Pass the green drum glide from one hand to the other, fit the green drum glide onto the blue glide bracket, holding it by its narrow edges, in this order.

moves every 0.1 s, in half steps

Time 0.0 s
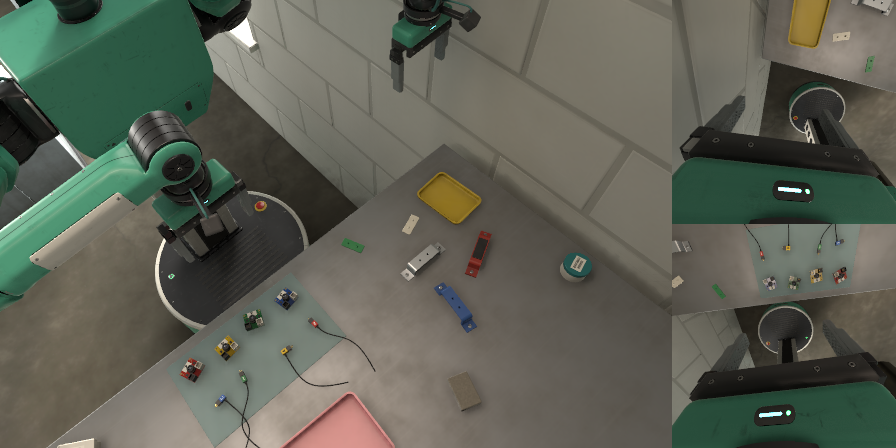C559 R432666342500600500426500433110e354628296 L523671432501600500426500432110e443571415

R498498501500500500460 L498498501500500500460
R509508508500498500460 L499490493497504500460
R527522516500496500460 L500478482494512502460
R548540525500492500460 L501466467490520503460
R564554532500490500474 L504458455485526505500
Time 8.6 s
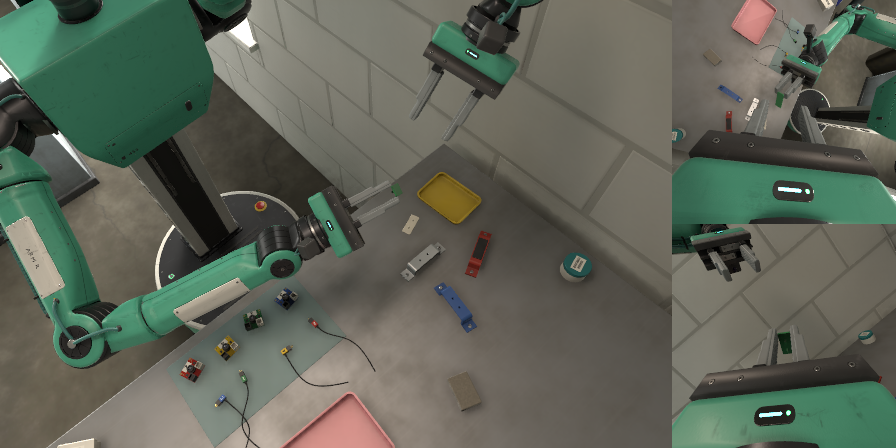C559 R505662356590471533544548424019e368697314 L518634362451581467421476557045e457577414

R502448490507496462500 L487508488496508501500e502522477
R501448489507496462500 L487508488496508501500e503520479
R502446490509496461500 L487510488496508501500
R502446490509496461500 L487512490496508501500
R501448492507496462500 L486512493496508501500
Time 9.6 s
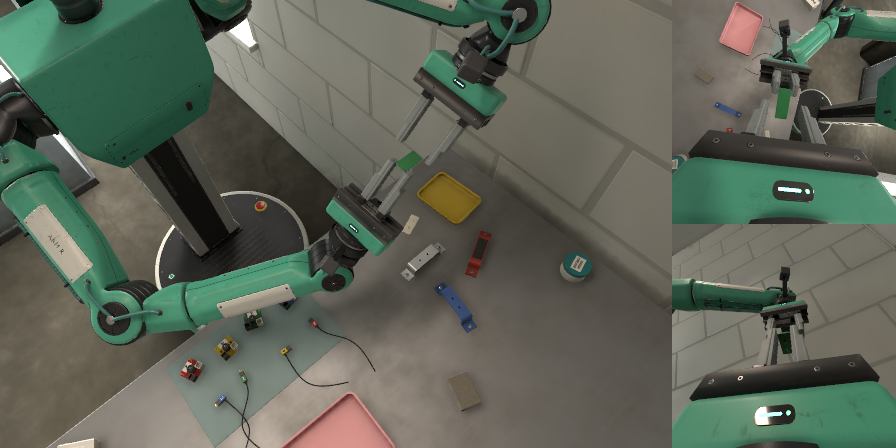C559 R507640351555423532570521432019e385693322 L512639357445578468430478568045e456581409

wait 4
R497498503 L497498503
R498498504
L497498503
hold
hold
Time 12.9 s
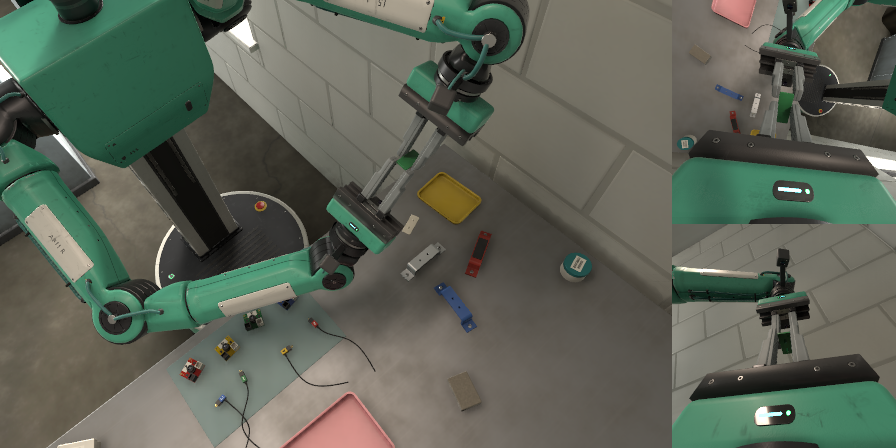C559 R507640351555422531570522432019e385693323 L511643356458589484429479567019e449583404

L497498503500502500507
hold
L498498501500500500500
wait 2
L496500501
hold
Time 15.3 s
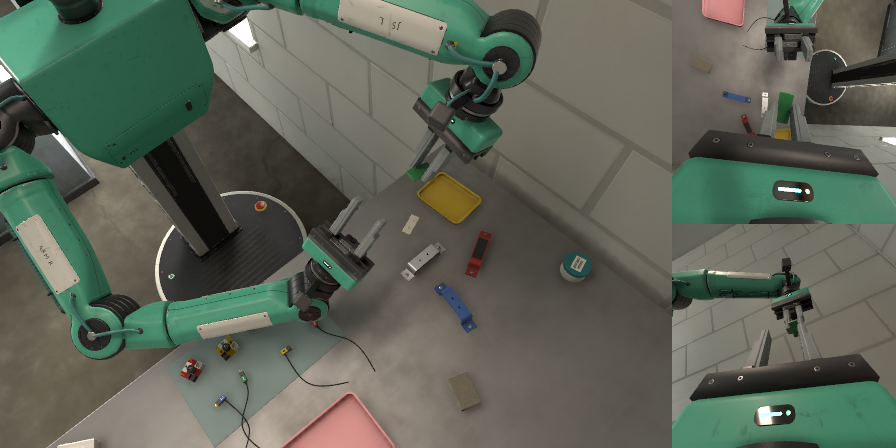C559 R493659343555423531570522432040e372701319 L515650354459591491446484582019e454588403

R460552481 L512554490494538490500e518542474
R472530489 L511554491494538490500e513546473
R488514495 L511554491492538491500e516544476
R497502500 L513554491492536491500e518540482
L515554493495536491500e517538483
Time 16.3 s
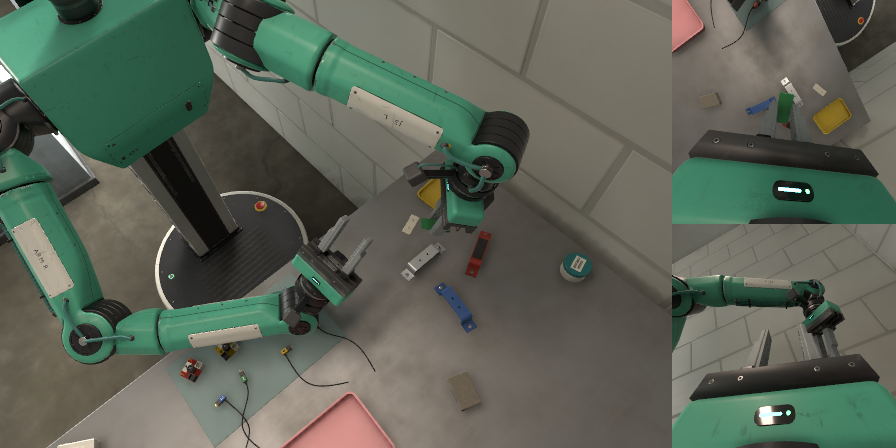C559 R489665341555422532570522432040e366704318 L522681348474596504511499599019e457606392

L511554491492538491500e507542484
L511556491492538491500e504548480
L511556491492536491500
L511554491494536490500
L511554491494536490500
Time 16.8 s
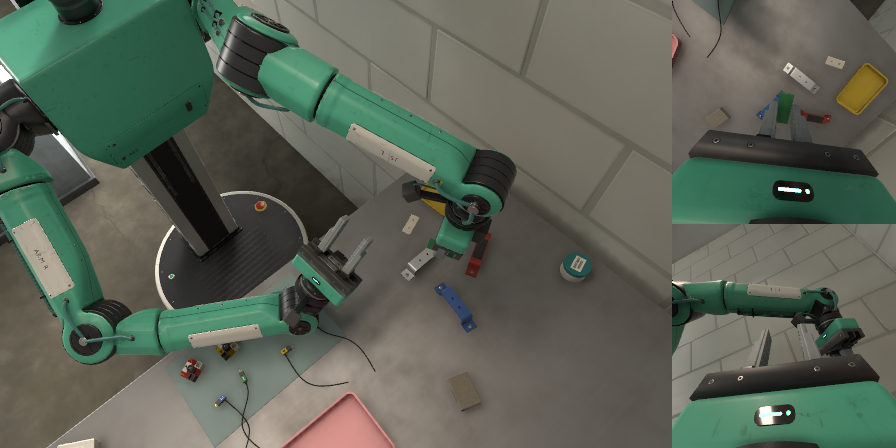C559 R489665341555422532570522432040e366704318 L526696345484599505544502590019e456615388

L511554491492538491500
L509556492493538492500
L509556492494538490500
L508556491494536490500
L506554492492536491500
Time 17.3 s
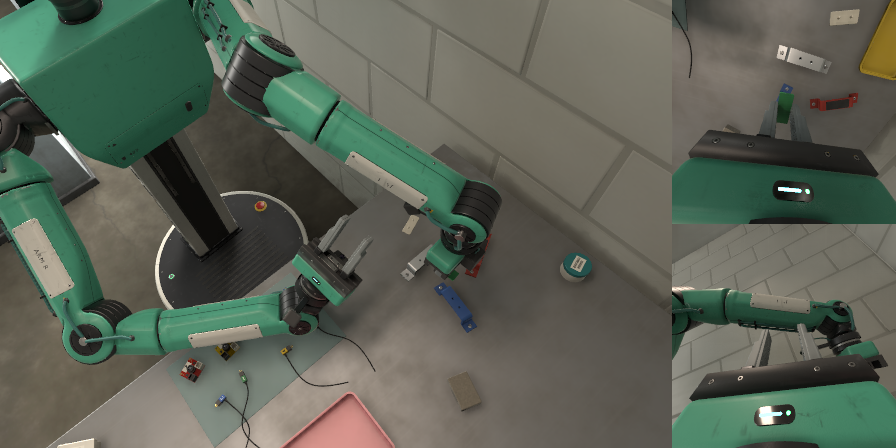C559 R489665341555422532570522432040e366704318 L529711342494600504573502569019e457623386

L506556495492538491500
L505548496493532492500
L503538497495526494500
L502522499496516495500
L498512501497508497500
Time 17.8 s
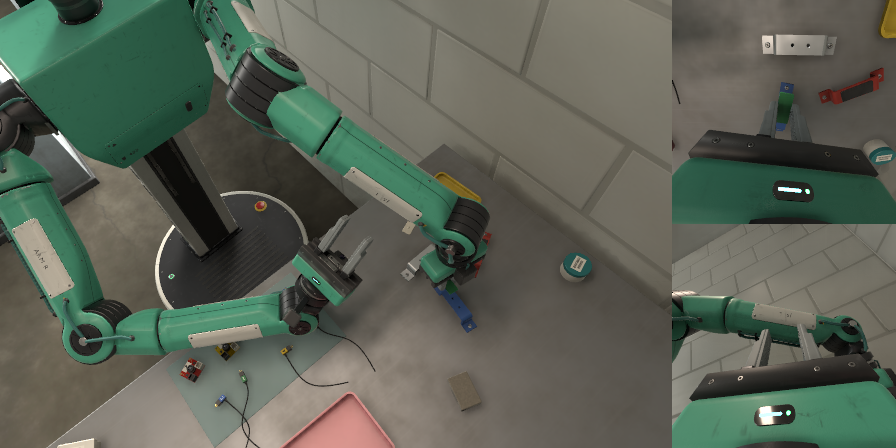C559 R489665341555422532570522432040e366704318 L530722340500600500587500549019e457627385

L498504501499504498500
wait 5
L498498504
hold
L500498503
hold
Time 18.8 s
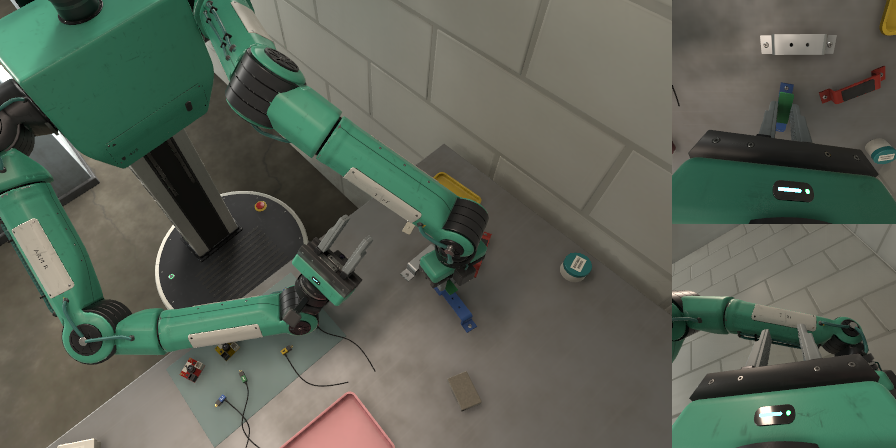C559 R489665341555422532570522432040e366704318 L530723340500600500587500548019e457627384

hold
L511508482
L523518465
L524524466e542572506
L517520477500498500500e526566506
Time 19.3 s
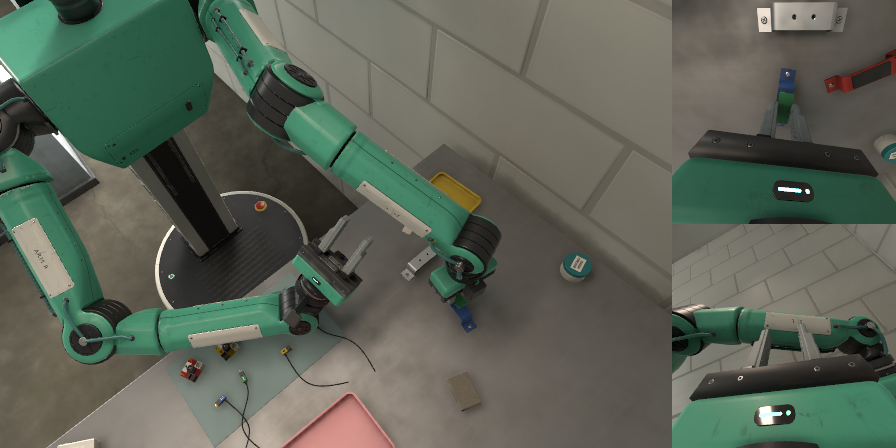C559 R489665341555423531570522432040e366704318 L534727334499600500587500549019e462636385

L507512489e515546505
L500504497e508530503
Le508516503
hold
hold
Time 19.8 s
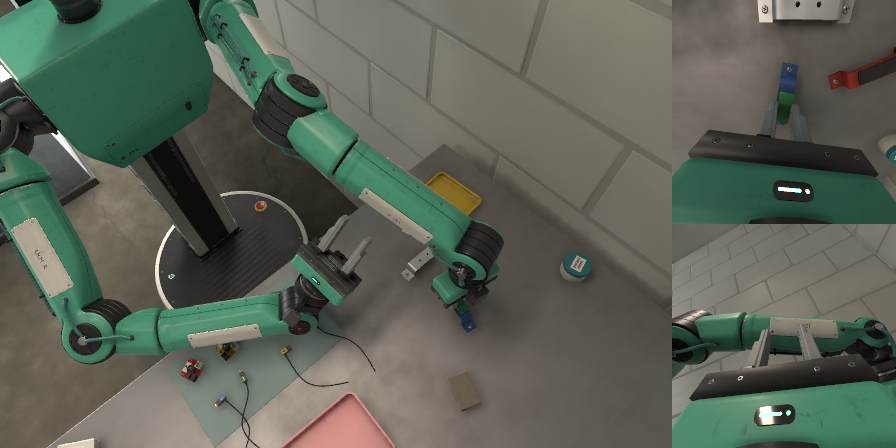C559 R489665341555422532570522432040e366704318 L535728333500600500587500549019e463641385

hold
hold
hold
L498502504
L497506503
L497508503
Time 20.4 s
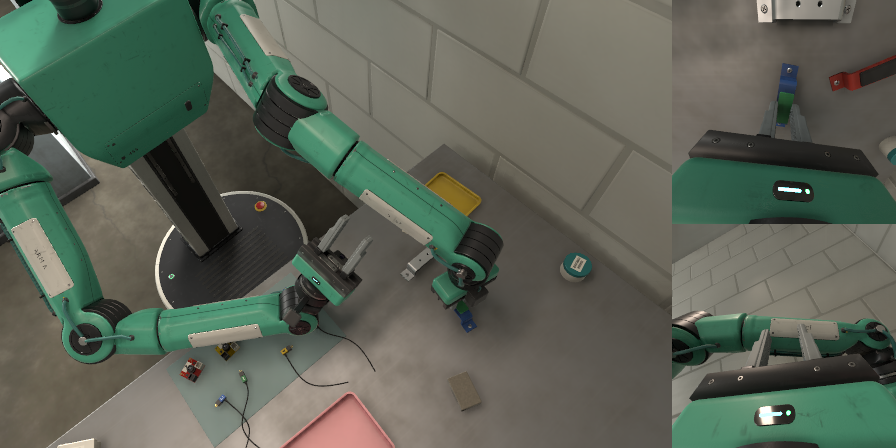C559 R489665341555422532570522432040e366704318 L535729333500600500587500549019e464642385

L498504504
L498502504
L498504504
hold
L500500503
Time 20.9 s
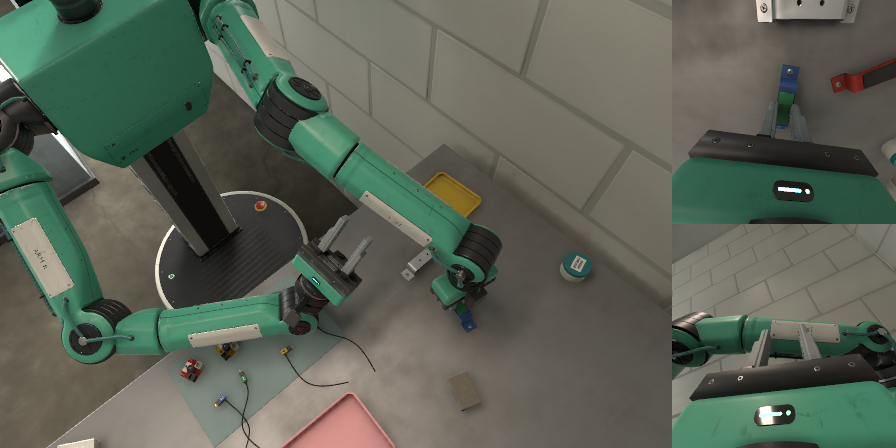C559 R489665341555422532570522432040e366704318 L535731333499600500587500549019e464643385

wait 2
L500500503
L500504503
L500504503
L500504503
hold
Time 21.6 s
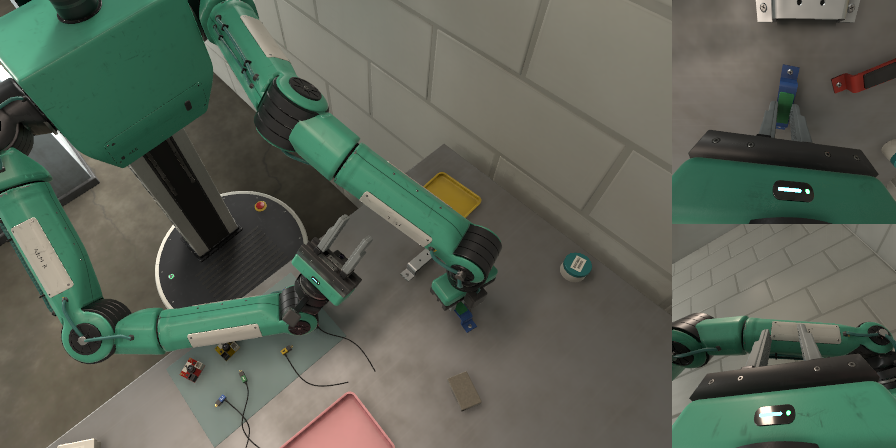C559 R489665341555422532570522432040e366704318 L535731333500600500587500549019e464643385

hold
hold
L500504503499500498509
hold
L500504503500500500509
L500504503500500500509
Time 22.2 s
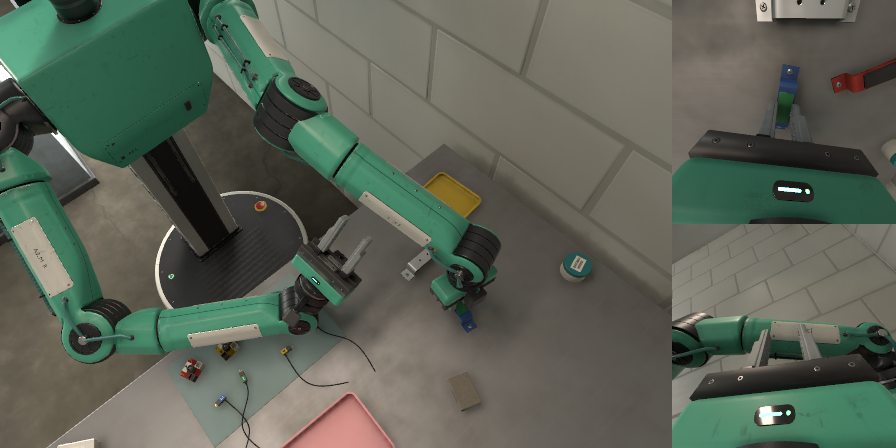C559 R489665341555422532570522432040e366704318 L535731333500600500587500549020e464643385

hold
L498504504500500500509
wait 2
L500500503500500500490
L500496503500500500510
L500494503500500500507
hold
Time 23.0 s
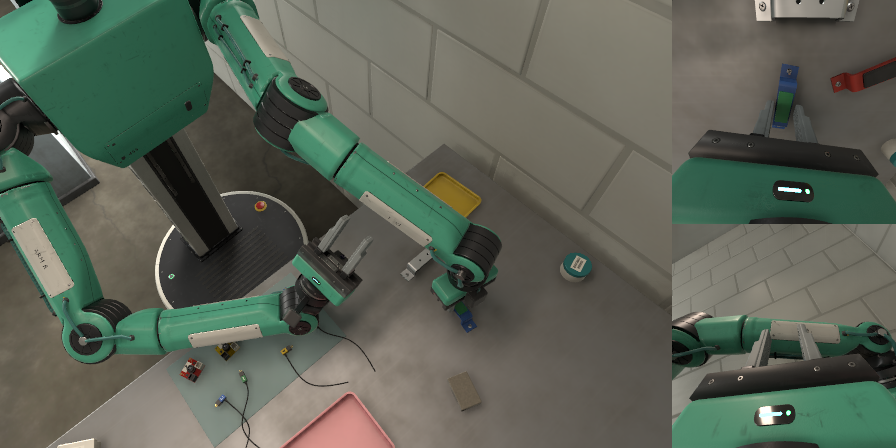C559 R489665341555422532570522432040e366704318 L535731333500600500587500549026e464643385

L497496503
hold
hold
L497498503500500500474
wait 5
L498500504
L498502504
L498504504
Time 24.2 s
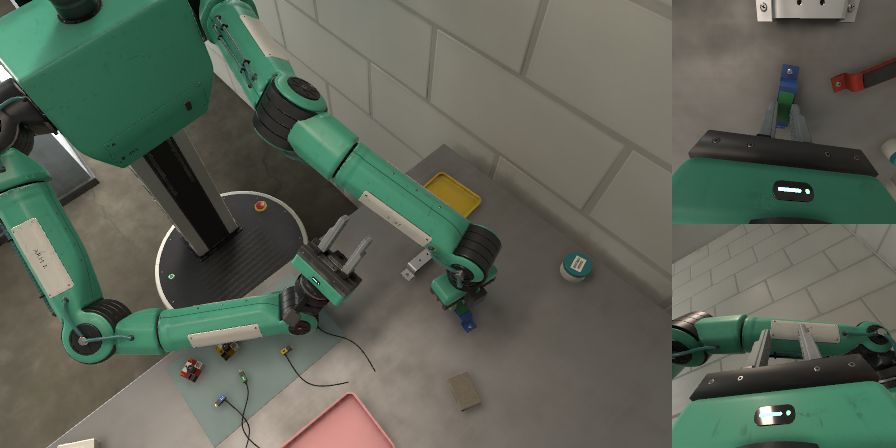C559 R489665341555422532570522432040e366704318 L535731333500600500587500549019e463643385

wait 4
L498506504500500500509
hold
hold
L500502503500500500509
hold
hold
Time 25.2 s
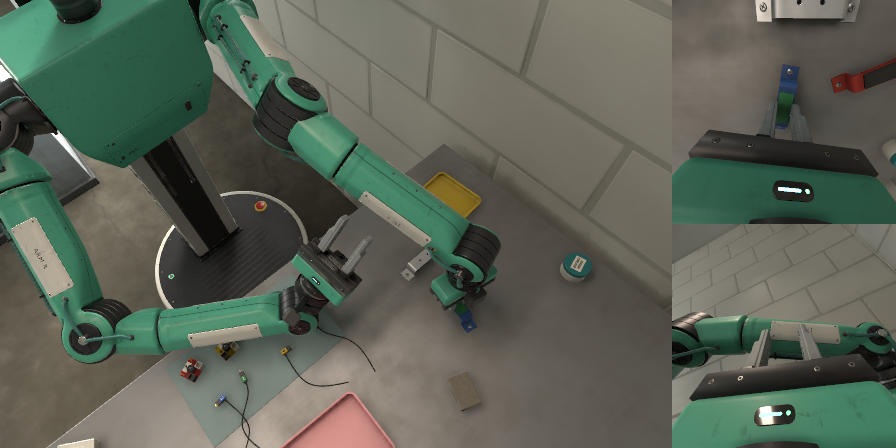C559 R489665341555422532570522432040e366704318 L535731333500600500587500549020e464643385

L500500503500500500525
L498498504
hold
L497494503
hold
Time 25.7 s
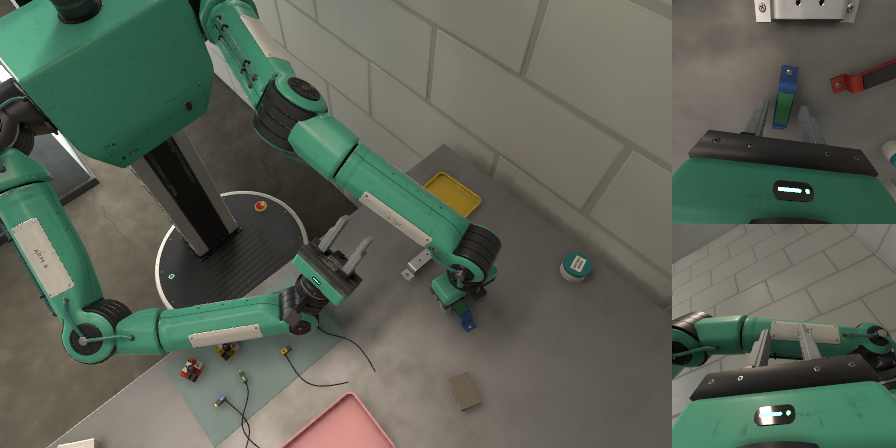C559 R489665341555422532570522432040e366704318 L535731333500600500587500549045e463643385

hold
hold
L497474503
L497446503
L497420503
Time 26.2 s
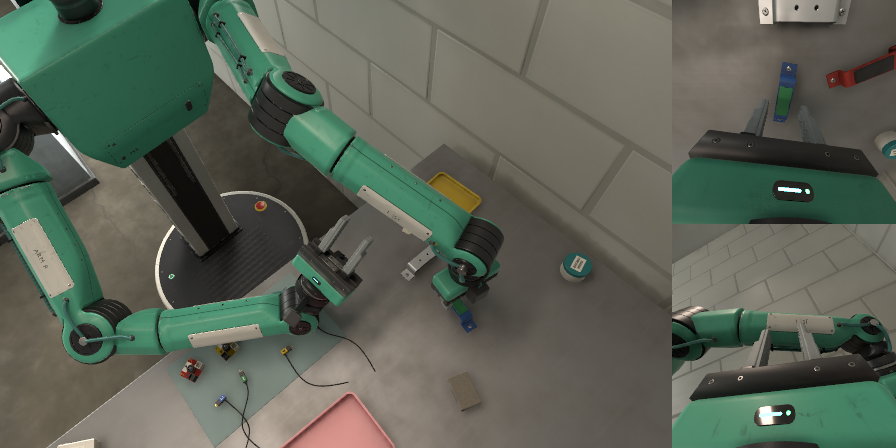C559 R489665341555422532570522432040e366704318 L535724333500600500587500549045e462639385

L497412503
L498418501
L500440503
L500466503
hold
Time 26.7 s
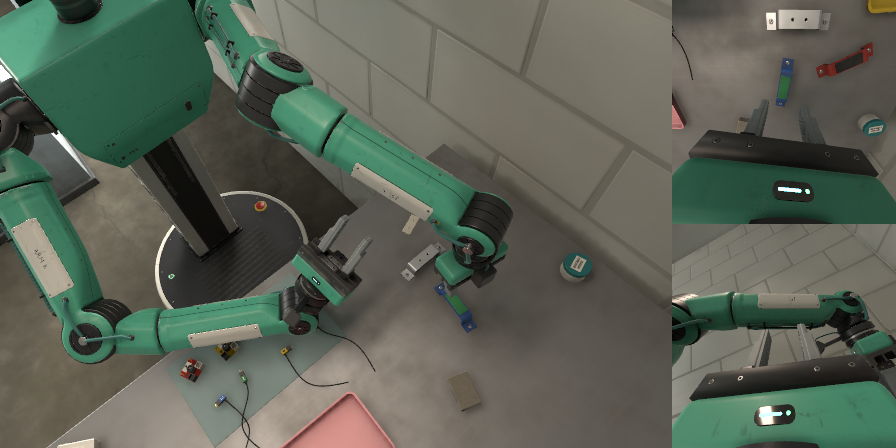C559 R489665341555422532570522432040e366704318 L535708333500600500587500549045e459630385

hold
hold
hold
hold
hold
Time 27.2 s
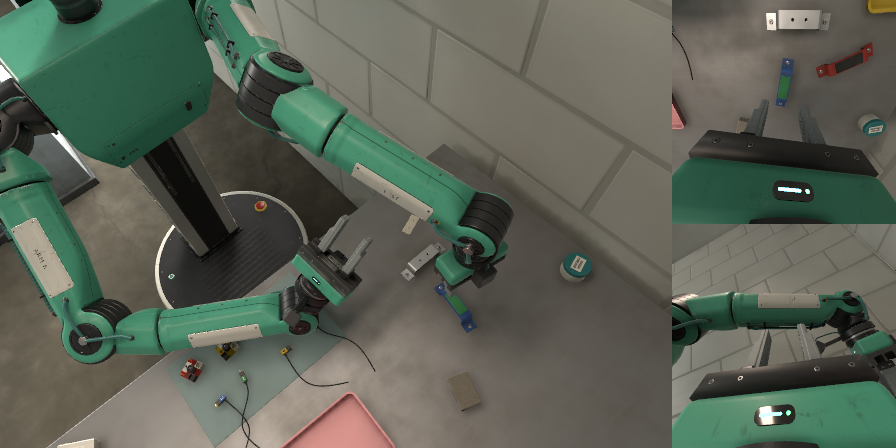C559 R489665341555422532570522432040e366704318 L535708333500600500587500549045e460630385

hold
hold
hold
hold
hold
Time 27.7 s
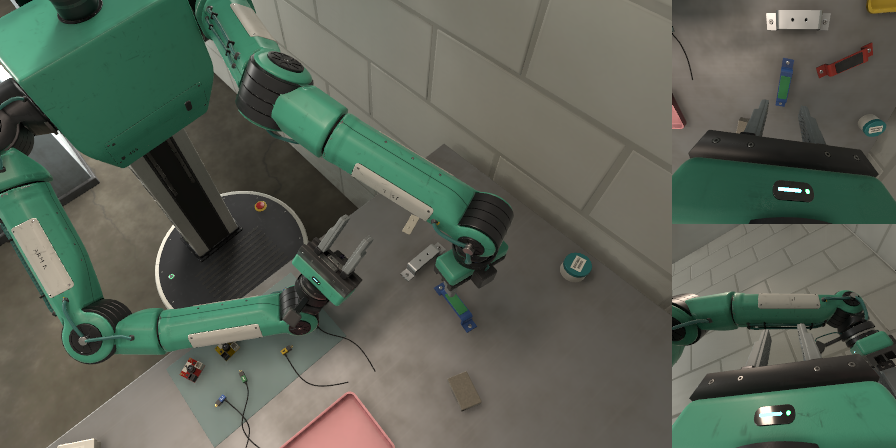C559 R489665341555422532570522432040e366704318 L535708333500600500587500549045e460630385

done
